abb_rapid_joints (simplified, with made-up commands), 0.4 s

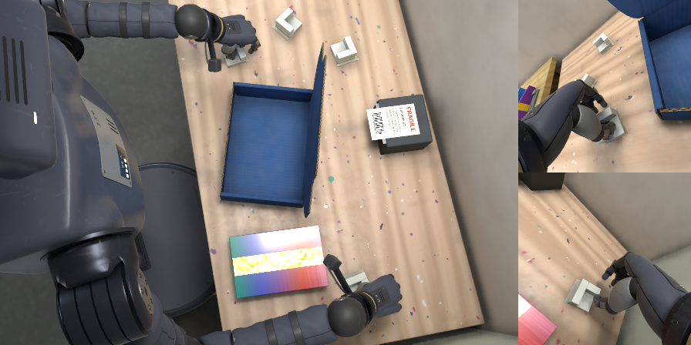R joints 0 22 4 94 25 -58 -6, 503 -349 68, 0 0 -100, 100 5 0, 20, tips 15 22 124, 16 71 125, 6 44 74, -10 40 66, -21 39 59. L joints -16 30 -10 106 12 -49 23, 412 291 33, 0 0 -100, -100 -1 0, 20, tips 15 -22 124, 15 -71 125, 6 -43 75, -10 -40 66, -21 -39 60. Torso joints 859. Base. Camera 259 -268 1266, 8 20 -98, 95 -32 1
T_ROB_R: MoveAbsJ [0.0,21.8,4.1,94.0,25.4,-58.4,-5.9], v10, fine, tool0;
T_ROB_R: g_MoveTo 20.1;
T_ROB_R: Set_thumb [15.2,22.3,124.1];
T_ROB_R: Set_index [15.5,71.2,125.0];
T_ROB_R: Set_middle [6.3,43.6,74.5];
T_ROB_R: Set_ring [-9.6,40.5,66.4];
T_ROB_R: Set_little [-20.9,39.2,59.3];
T_ROB_L: MoveAbsJ [-15.6,30.0,-10.2,106.5,11.7,-49.2,23.1], v10, fine, tool0;
T_ROB_L: g_MoveTo 20.0;
T_ROB_L: Set_thumb [15.2,-22.3,124.1];
T_ROB_L: Set_index [15.4,-71.1,125.0];
T_ROB_L: Set_middle [6.4,-43.4,74.6];
T_ROB_L: Set_ring [-9.9,-40.2,66.5];
T_ROB_L: Set_little [-20.9,-39.1,59.7];
Set_torso [859.0];
Set_base [0.0,0.0,0.0];

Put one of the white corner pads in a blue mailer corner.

T_ROB_R: g_MoveTo 20.4;
T_ROB_R: Set_thumb [15.2,22.0,124.1];
T_ROB_R: Set_index [15.4,71.4,125.0];
T_ROB_R: Set_middle [6.9,43.7,74.2];
T_ROB_R: Set_ring [-9.7,40.6,66.6];
T_ROB_R: Set_little [-20.6,38.8,59.6];
T_ROB_L: g_MoveTo 12.8;
T_ROB_L: Set_thumb [15.3,-28.3,124.1];
T_ROB_L: Set_index [15.5,-66.3,125.0];
T_ROB_L: Set_middle [6.1,-44.0,74.1];
T_ROB_L: Set_ring [-9.8,-40.5,66.1];
T_ROB_L: Set_little [-21.0,-39.1,59.2];
